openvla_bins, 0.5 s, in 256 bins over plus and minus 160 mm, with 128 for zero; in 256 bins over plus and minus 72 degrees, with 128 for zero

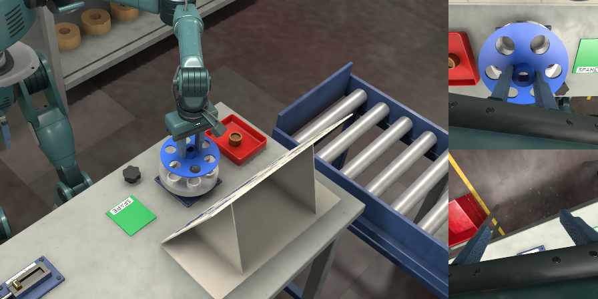R -521 6 1281, -7 68 73, 83 -37 43, 110. L -80 0 1406, -8 67 74, -85 34 -40, 33. Base. Camera 1151, 7 -68 -73

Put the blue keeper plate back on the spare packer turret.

128 128 128 128 128 128 255 126 133 133 128 128 128 48 128 128 128
